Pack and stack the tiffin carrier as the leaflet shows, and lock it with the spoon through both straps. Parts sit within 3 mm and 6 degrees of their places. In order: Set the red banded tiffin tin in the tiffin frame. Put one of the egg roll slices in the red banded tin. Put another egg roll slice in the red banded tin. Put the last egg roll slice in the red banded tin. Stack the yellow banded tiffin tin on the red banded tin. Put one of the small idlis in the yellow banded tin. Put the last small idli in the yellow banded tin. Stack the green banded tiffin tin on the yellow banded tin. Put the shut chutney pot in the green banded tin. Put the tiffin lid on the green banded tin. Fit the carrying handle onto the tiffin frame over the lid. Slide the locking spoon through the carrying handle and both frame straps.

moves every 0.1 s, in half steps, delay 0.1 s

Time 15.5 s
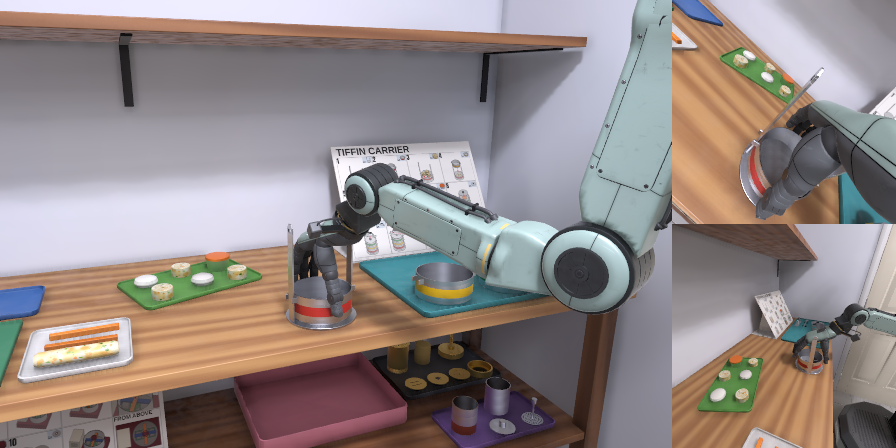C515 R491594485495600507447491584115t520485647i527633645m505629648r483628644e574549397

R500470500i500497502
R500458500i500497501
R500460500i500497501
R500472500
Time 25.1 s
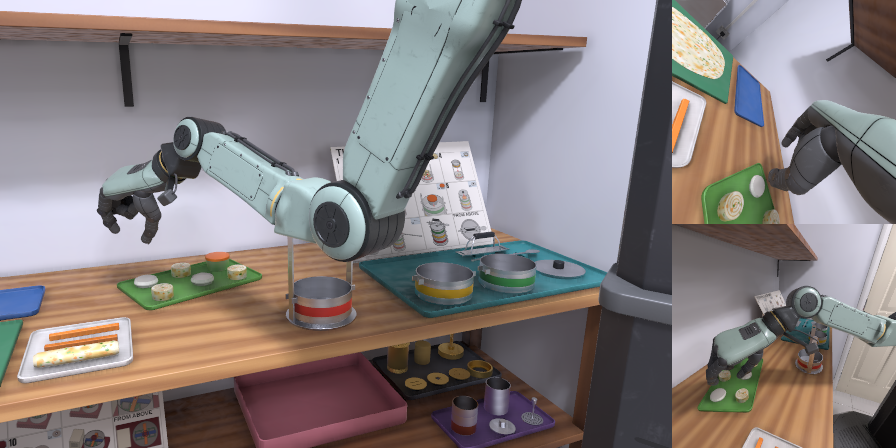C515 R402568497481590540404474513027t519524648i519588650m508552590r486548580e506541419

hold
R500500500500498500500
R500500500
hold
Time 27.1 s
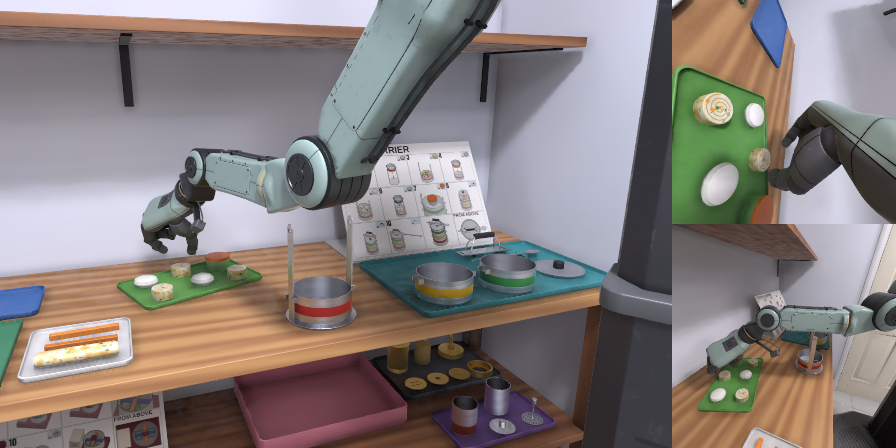C515 R412588533505582557400500510027t519524648i519588650m508552590r486548580e497529437

hold
hold
R500516500
R500534500
R502542499
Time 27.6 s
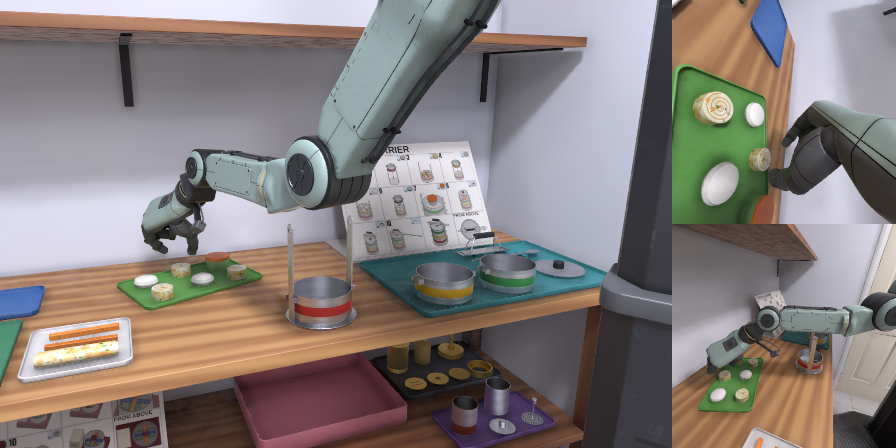C515 R413589533505582557400500510027t519524648i519588650m508552590r486548580e496529438

R500540500
R500532500
R500520500
R502510499
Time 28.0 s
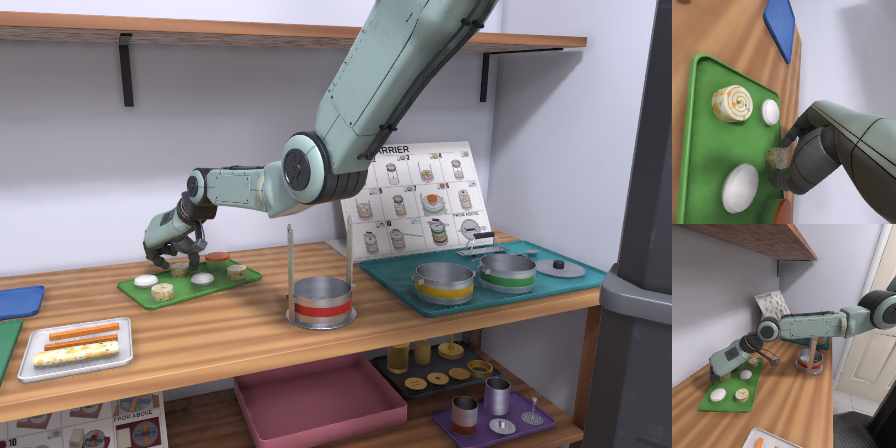C515 R413598533506582557400500510027t519524648i519588650m508552590r486548580e495528439

hold
hold
hold
Rt500504500i500497500
Rt500505500i501494500
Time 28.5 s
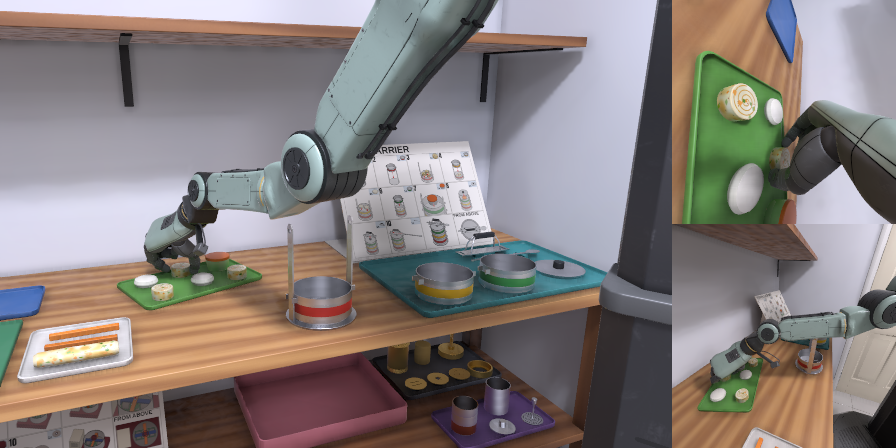C515 R413600533505582557400500510027t519525648i519588650m508552590r486548580e495528439

Rt500505500i501491500
Rt500504500i500496500
Rt500499500i500499500
Rt500503499i500498499m500500499r500500499
Ri500497499m500500496r500500497
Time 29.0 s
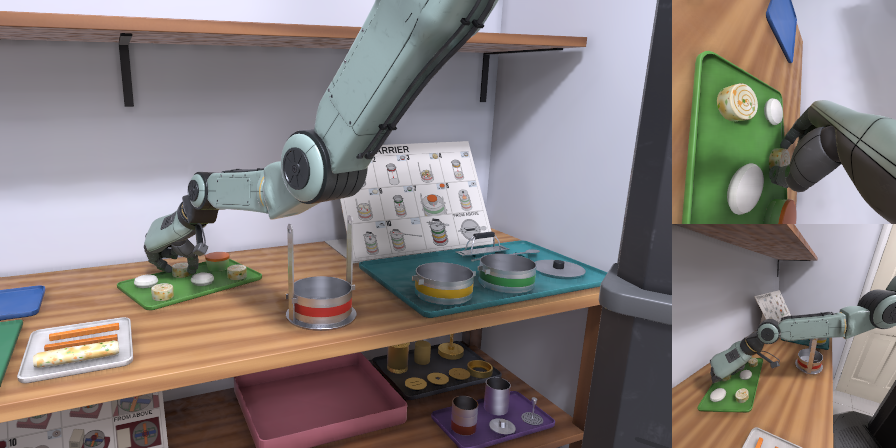C515 R413600533505582557400500510020t519528649i520582650m508552590r486548580e495528439

Rt500505499i500496499r500500496
Rm500500496
Rm500500496r500500497
Rm500500496r500501497
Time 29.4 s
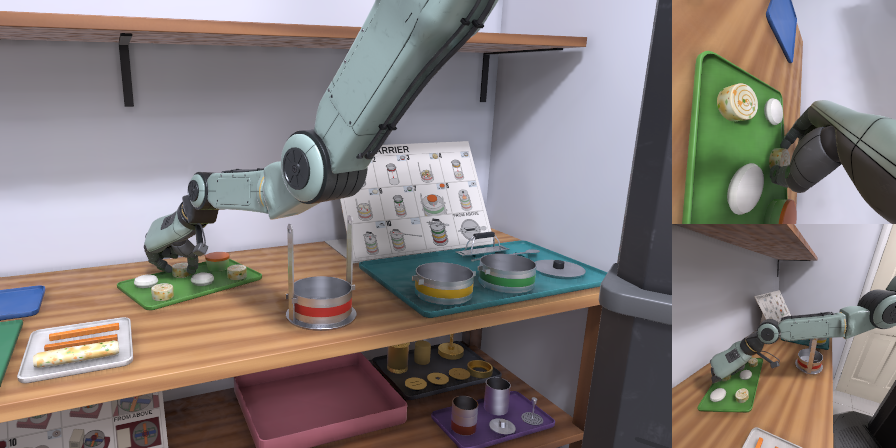C515 R413600533505582557400500510018t519530648i520581649m508553585r487549576e495528439

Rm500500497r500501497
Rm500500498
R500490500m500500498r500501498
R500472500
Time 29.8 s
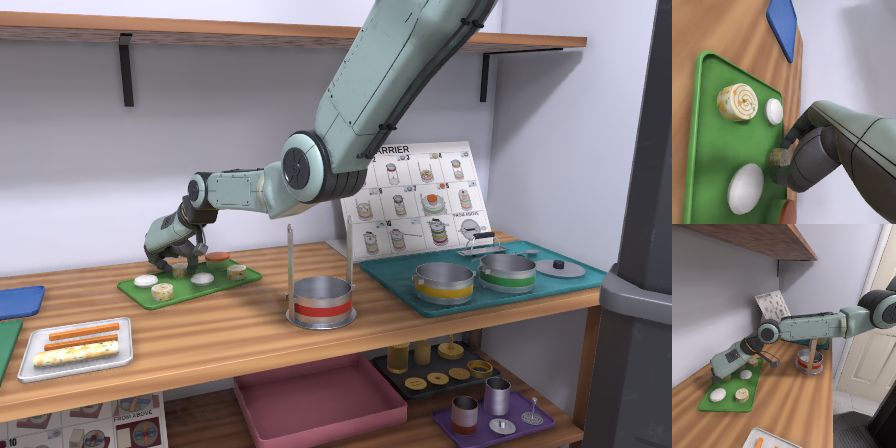C515 R413600533505582557400500510018t519530648i520581649m508553582r486549573e495528439

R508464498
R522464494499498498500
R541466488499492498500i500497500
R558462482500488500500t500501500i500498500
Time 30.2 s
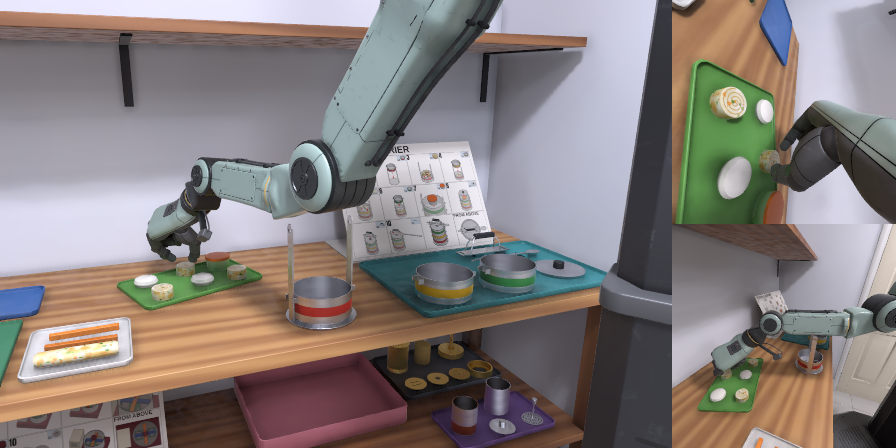C515 R415593532505582557400500509014t520533648i520579649m508552580r486550571e498531437

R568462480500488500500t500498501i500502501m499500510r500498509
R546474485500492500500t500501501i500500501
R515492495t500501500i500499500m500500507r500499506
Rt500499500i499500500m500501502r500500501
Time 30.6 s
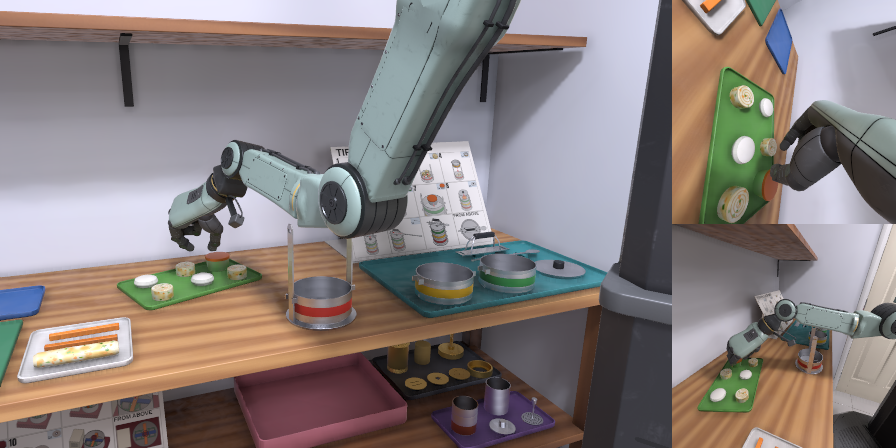C515 R427585528500582557400500501014t520533648i521579650m508552589r487548579e508538431

R498502501500500500500t500501500i500499500r500500501
R489502505500504500500t500499501i500501501r500500501
R475504512500510500500t500496500i500505500
R462508517500518500500t500492500i499508500
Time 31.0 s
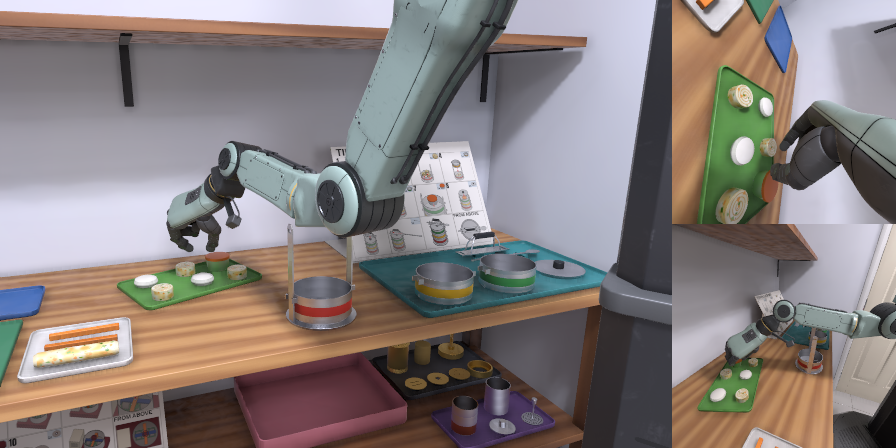C515 R426586529501582557400500502014t520533648i521579650m508553589r487548580e507537431

R456514520500524500500t500492500i499508500
R458510519502524499500i499505500
R467506515502520499500
R478504510500516500500
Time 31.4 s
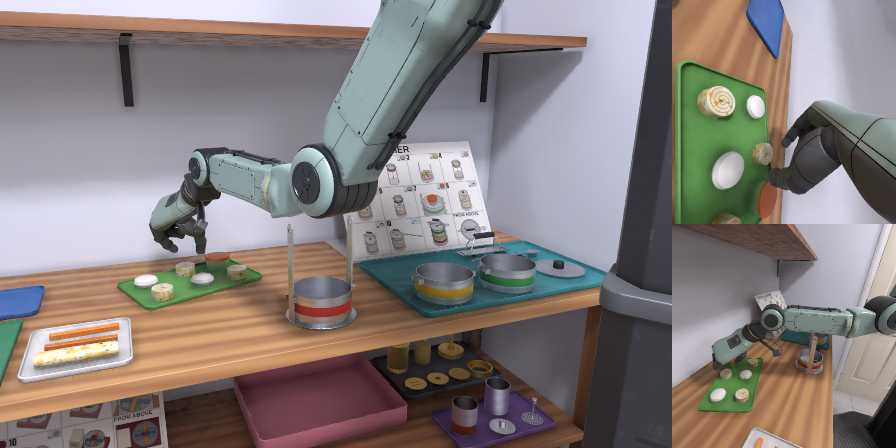C515 R417588534512582556402500520026t519525649i520587650m508553589r486548580e499532435

R486502504500510500500
R492500502500506500500
R496502500
hold
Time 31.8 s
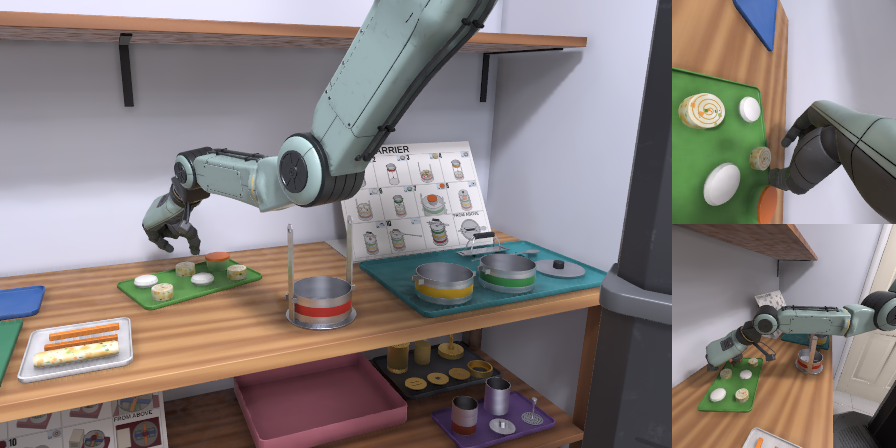C515 R414589535516582555404501527027t519524649i520587650m508553589r486548580e494528437

hold
R500500500
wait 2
R500516500
R501532502500502500500
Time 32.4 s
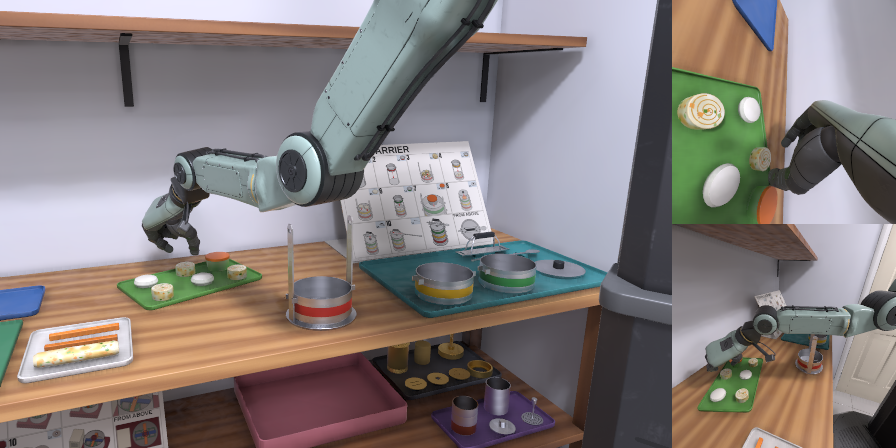C515 R414589535516582555404501527027t519524649i520587650m508553589r486548580e494528437

R501540502
R500538500
R501532497
R499520498
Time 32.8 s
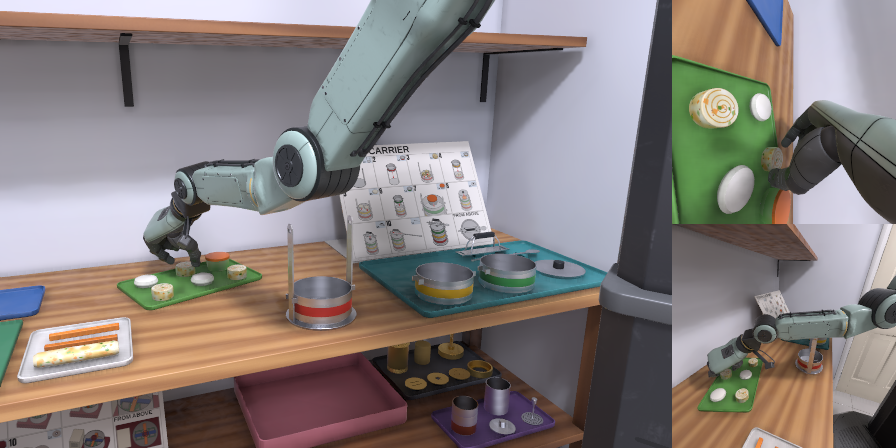C515 R414596535516582555404501528027t519524649i520587650m508553589r486548580e492526439

R500510500
hold
hold
hold
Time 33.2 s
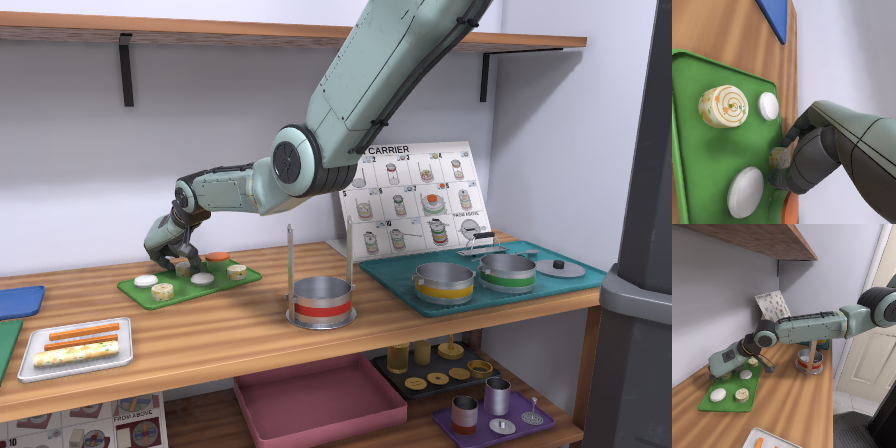C515 R414600535516582555404501528027t519524649i520587650m508553589r486548580e492526439

Rt500505500i500496500
Rt500507500i500494500
hold
Rt500505500i501494500
Rt500502499i500496499r500500499
Rt500504499i500494499m500500497r500500497
Rm500500496r500500496
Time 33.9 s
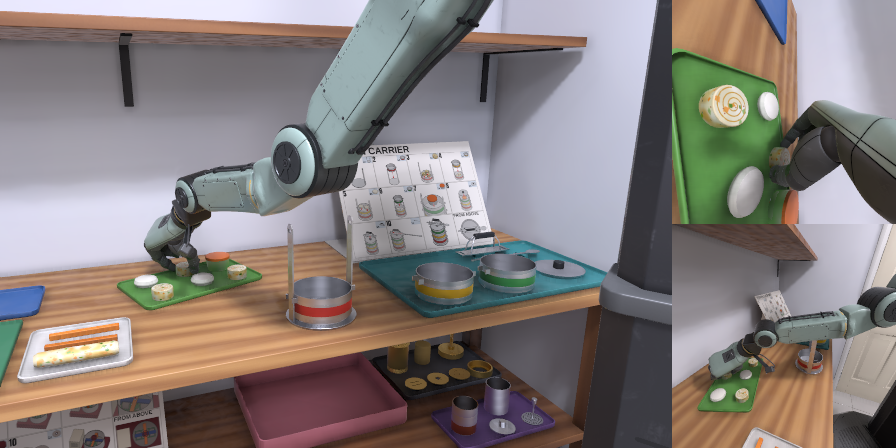C515 R414600535516582555404501527019t520530649i520583651m508553589r486548580e492526439

Rt501507499i501494499
Rm500500496r500500496
Rm500500496
Rt500506499m500500496r500501497
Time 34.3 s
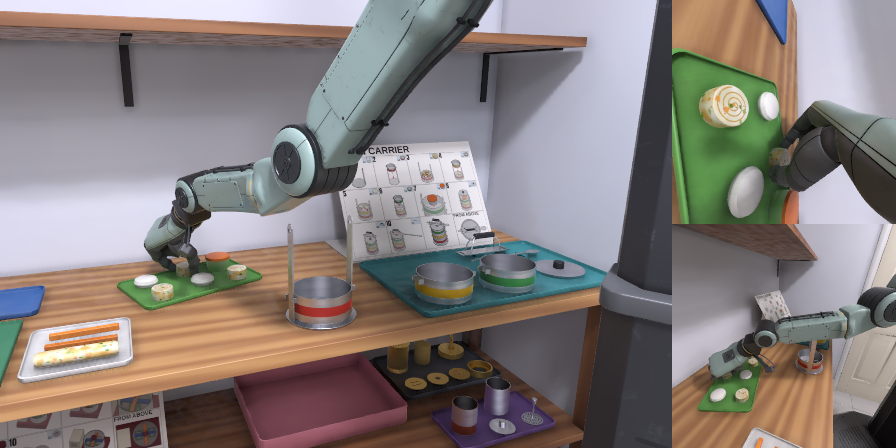C515 R414600535516582555404501527018t520530649i520582650m508553586r487548576e492526439

R500488500m500500497r500501498
R502466499r500501498
R511448499501498502500
R527438496501496502500
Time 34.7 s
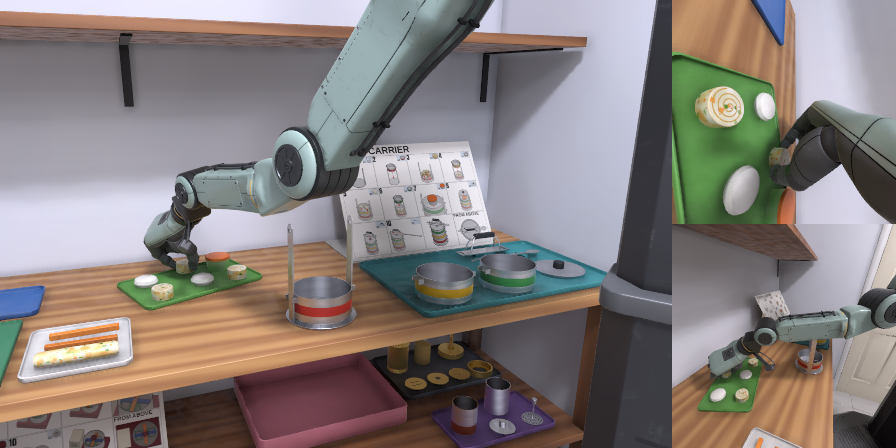C515 R414598535516582555404501527018t520531649i520581650m508553581r486549573e493527438

R551444492500494500500
R572456489499490498500
R582466482499486498500
R589468473500484500500
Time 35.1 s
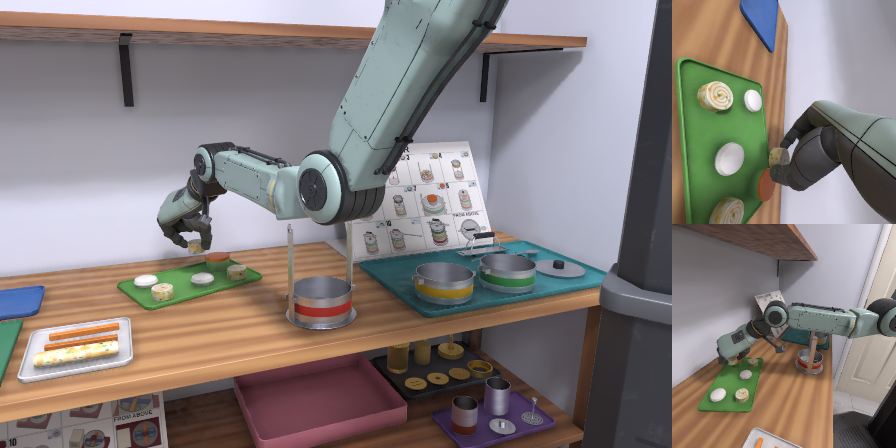C515 R424585533513582556402500522017t520531649i520581650m508553581r486550572e503535433

R591466463500482500500
R588464457499480498500
R586462452499480498500
R582462449499478498500
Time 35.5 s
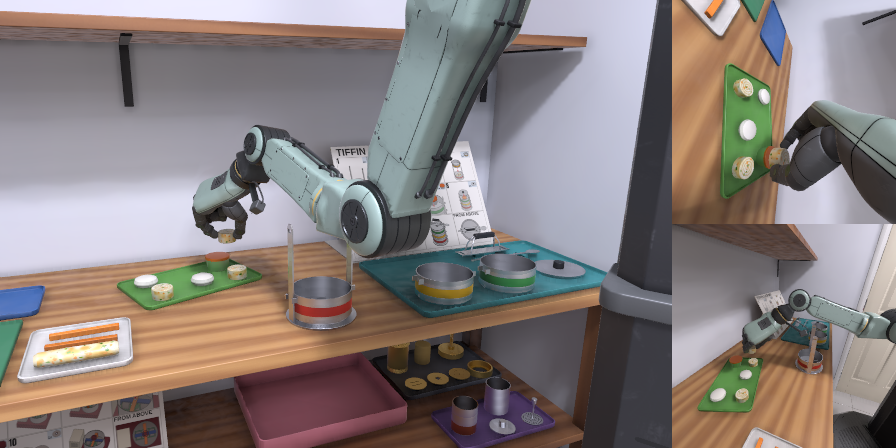C515 R443577525504582557400500508017t520531649i520581650m508553580r486550572e517543423

R579462446499476498500
R578462445499476498500
R578462445499476498500
R578460445497476499500
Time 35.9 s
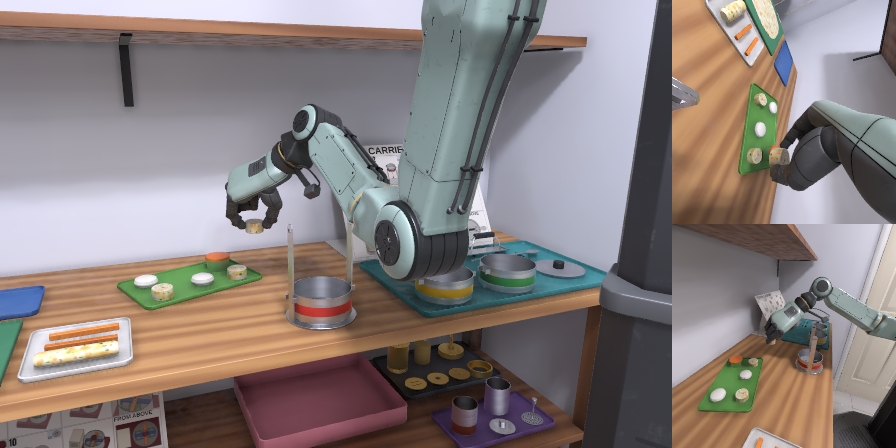C515 R461568513494581558401500490017t520531649i520581650m508553580r486550572e527547414

R577460443497474499500
R577462443499472498500
R575464448499472498500
R571466452497472499500
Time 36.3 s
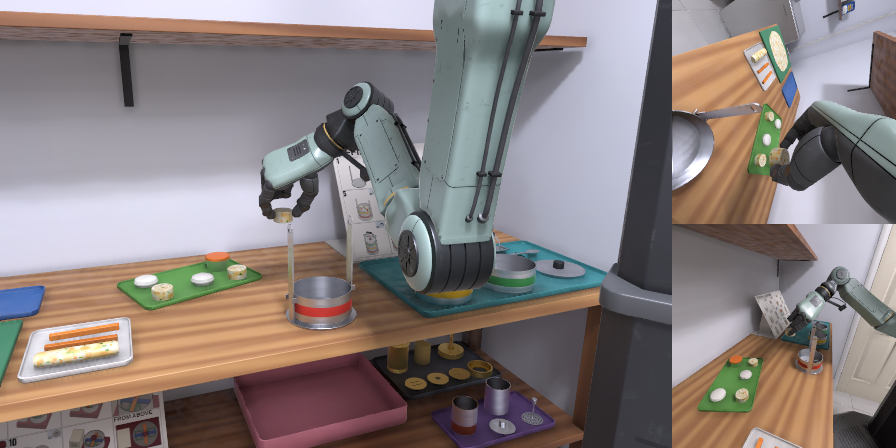C515 R477559500482581556405500470016t520532649i520581650m508553580r486550572e534549408

R560470459497474497500
R541480470497482497500
R526488484497490499500
R512494492
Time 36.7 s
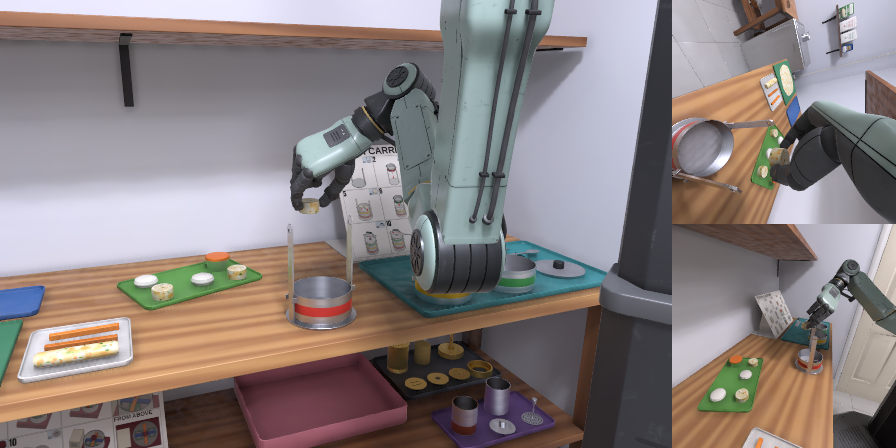C515 R489552491472581551412500453016t520532649i520581650m508553580r486550572e536549408

R505498498499498498500
R502500499
hold
hold
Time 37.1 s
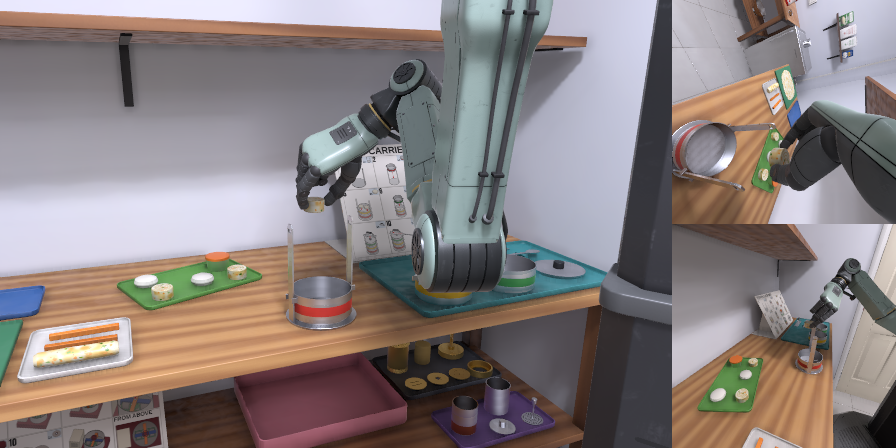C515 R491551489472582550413500450016t520532649i520581650m508553580r486550572e537549408

R501522502
R501548502
R500574500
R500592500
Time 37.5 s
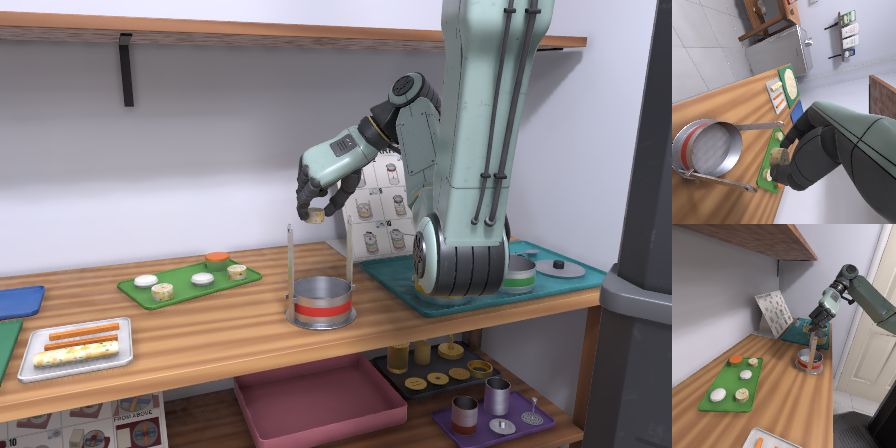C515 R491556490472582550413500450016t520532649i520581650m508553580r486550572e537550406

R500600500
R500598500
R499584498
R501568497
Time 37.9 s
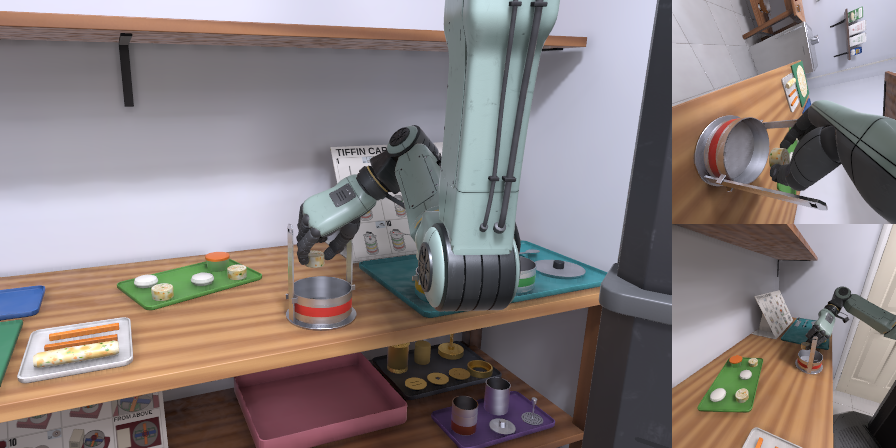C515 R491580490472582550413500450016t520532648i520581650m508553580r486550572e537550398

R501556497
R502546499
R500540500
R500534500t501505499i500495499
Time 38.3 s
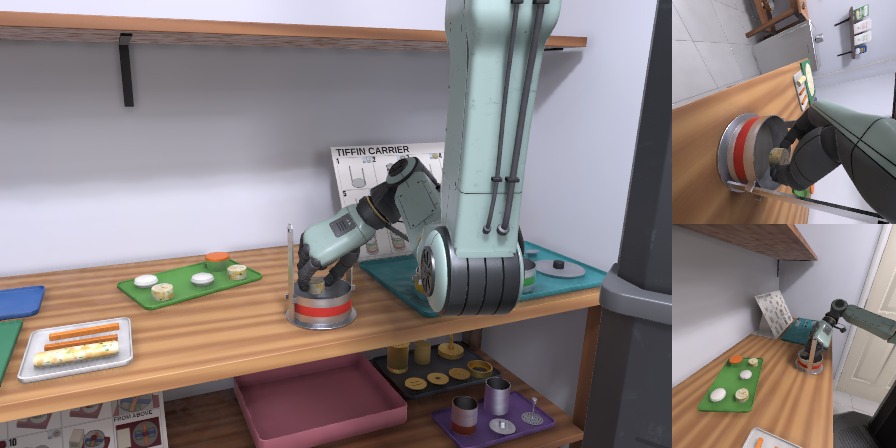C515 R491592490472582550413500450016t520532648i520581650m508553580r486550572e537551395

R500524500
R500516500
R499508498
hold
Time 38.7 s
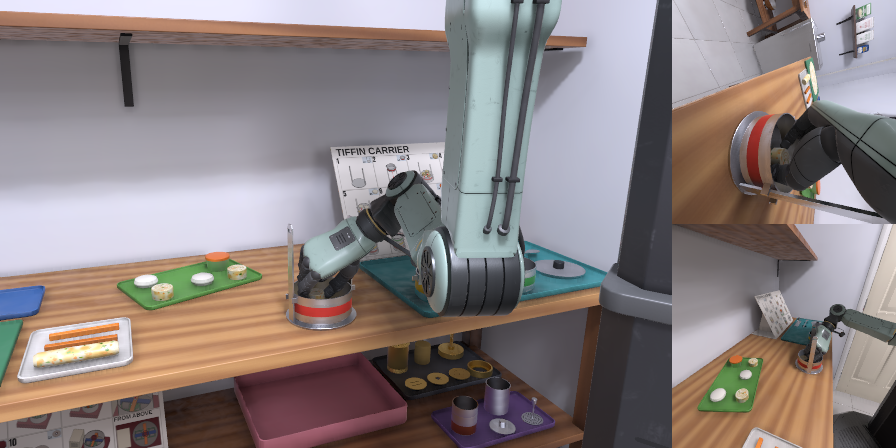C515 R491597490472582550413500450016t520532648i520581650m508553580r486550572e538551395

R500500500
hold
Rt500503499i500496499
Rt500501500i500499500
Rt500499500i500501500
hold
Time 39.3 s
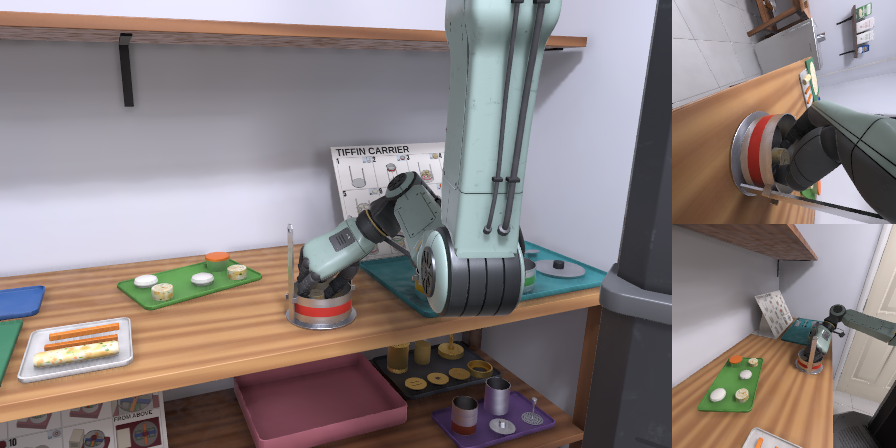C515 R491598490472582550413500450016t520532648i520581650m508553580r486550572e538551394

Rt500499500i500501500
Rt500499500i500501500
Rt500497500i499503500
Rt500497500i499503500
hold
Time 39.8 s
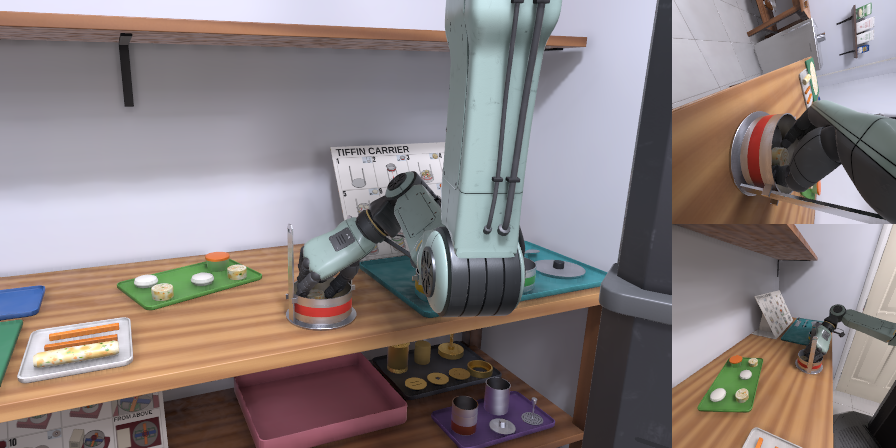C515 R491598490472582550413500450020t520529649i520584650m508553580r486550572e538551394

Rm500500503r500499504
Rt500499500m500501504r500499506
Rm500501505r500499506
Rt500499500m500501504r500500504
